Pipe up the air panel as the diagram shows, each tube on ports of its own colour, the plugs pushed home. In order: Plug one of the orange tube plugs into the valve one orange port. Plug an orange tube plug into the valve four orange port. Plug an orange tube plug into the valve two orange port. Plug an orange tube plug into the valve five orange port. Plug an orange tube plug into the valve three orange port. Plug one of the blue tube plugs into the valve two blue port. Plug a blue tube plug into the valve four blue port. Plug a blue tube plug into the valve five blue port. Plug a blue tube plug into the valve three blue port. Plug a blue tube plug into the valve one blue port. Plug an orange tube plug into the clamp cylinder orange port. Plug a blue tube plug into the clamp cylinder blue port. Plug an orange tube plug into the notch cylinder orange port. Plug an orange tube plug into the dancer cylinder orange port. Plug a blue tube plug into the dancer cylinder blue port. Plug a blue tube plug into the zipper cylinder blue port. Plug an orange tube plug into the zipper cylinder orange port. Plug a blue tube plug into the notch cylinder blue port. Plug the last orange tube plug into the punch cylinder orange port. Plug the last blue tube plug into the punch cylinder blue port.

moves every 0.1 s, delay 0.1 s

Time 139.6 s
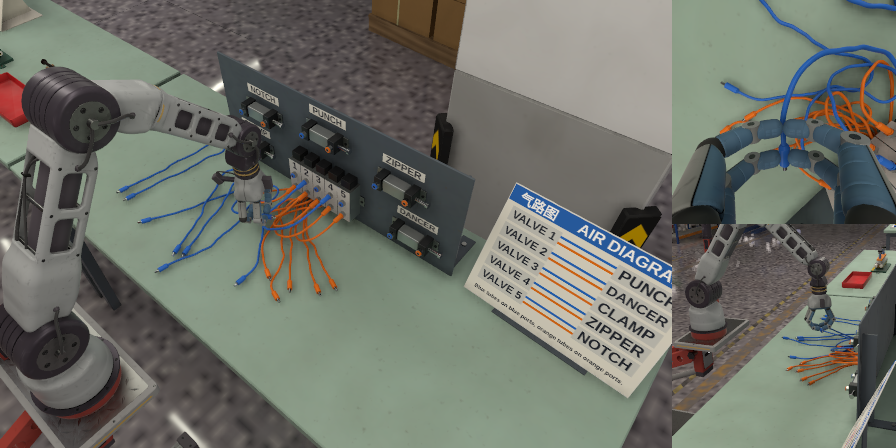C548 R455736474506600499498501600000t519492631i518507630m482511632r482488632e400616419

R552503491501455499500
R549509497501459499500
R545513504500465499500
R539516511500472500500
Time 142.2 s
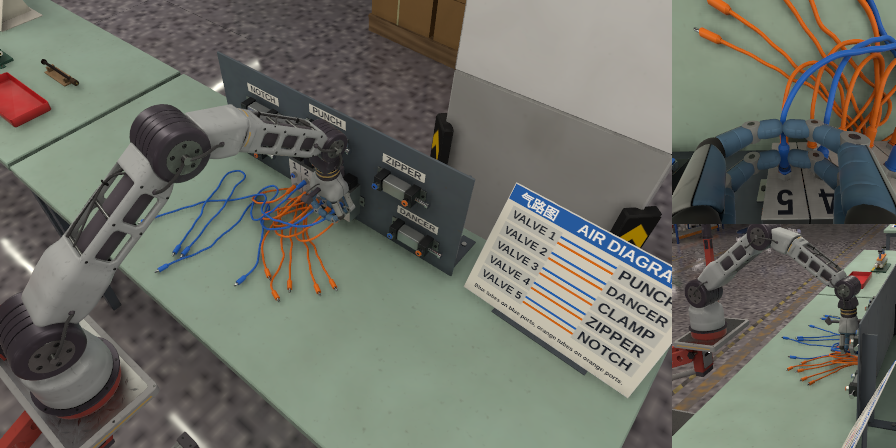C548 R494746486503600504424500565000t519492631i518507630m482511632r482488632e427641430

R506501508
R505501506
hold
hold
R502501502
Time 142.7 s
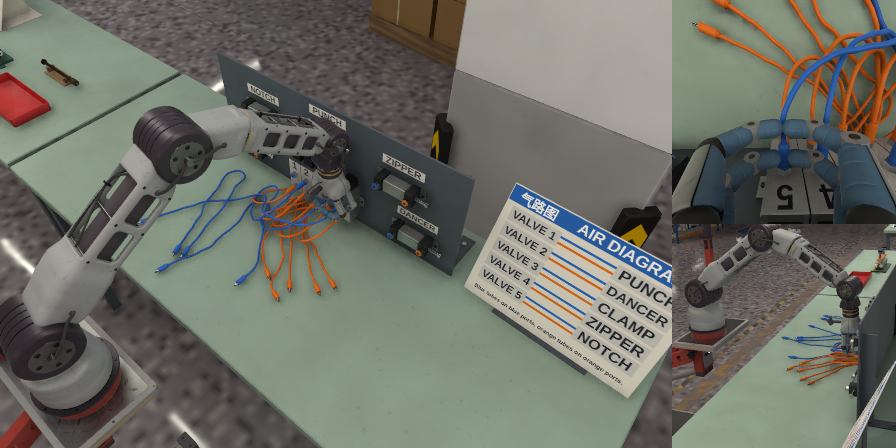C548 R495746487503600504424500565000t519492631i518507630m482511632r482488632e427642431

R499501500
R499501499
R499501499
Rr500527480
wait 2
Rt500514489i500480485m500476482r500525483
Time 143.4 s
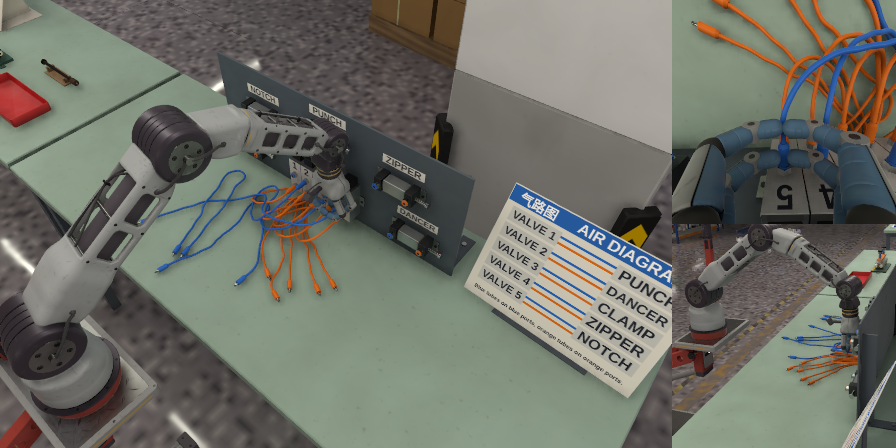C548 R495746487504600504424500565000t519492631i518507630m482511632r482488632e427642430

Rt500506494i500490492m500486490r500515490
Rt500497498i500503499m500499497r500502497
Rt500493499i500508500m500504498r500497498
Rt500492500i500510501m500505499r500496499
Rt500495501i500508501m500505500
Ri500503500m500502500
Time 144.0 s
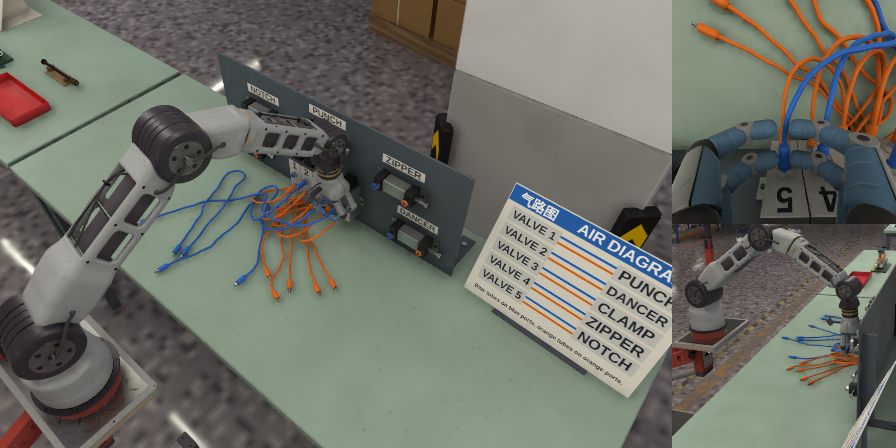C548 R495746486504600504424500565014t519485630i518514630m482514630r482486630e427642430

hold
Ri500499500r500501500
R500499500
hold
R500498500
R499497499500501500500
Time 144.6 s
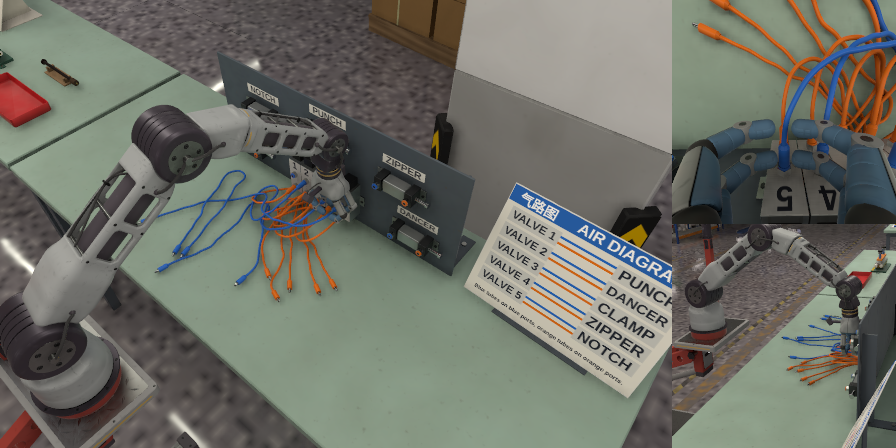C548 R495746486504600504424500565015t519484631i518515630m482516630r482485630e427642430

R497493497500502500500r500499500
R493489492500506500500
R487484485500512500500
R480482479500519500500
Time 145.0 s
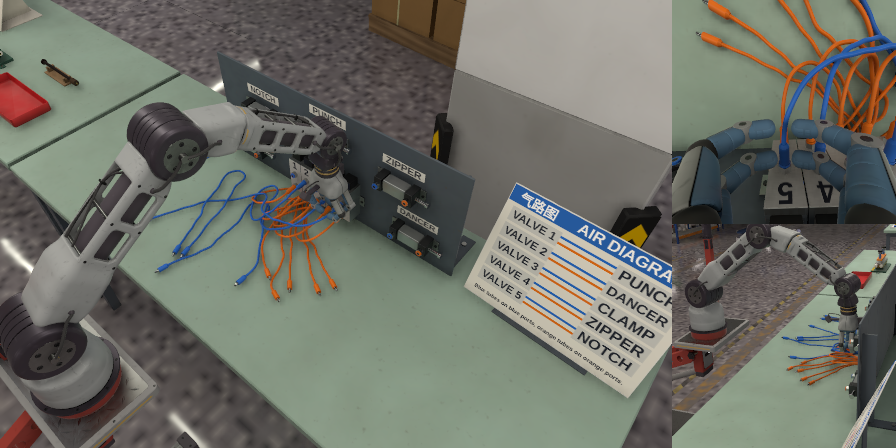C548 R493742484504600504428500570015t519484631i518515630m482516630r482485630e424636427

R473483475500526500500
R465486478499533500500
R456491486499539500500
R449496494499543500500
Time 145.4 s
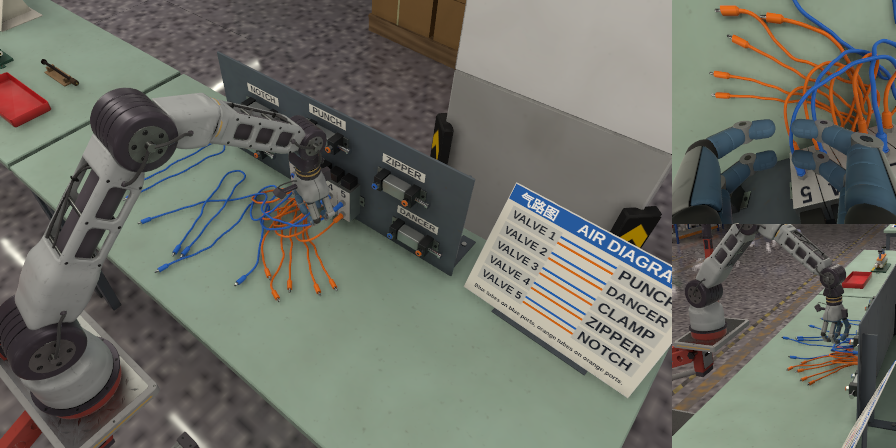C548 R482736475506600502458500591015t519484631i518515630m482516630r482484630e415626422

R445500499500547500500
R443502502500549500500
R443503504499549500500
R443503504499549500500
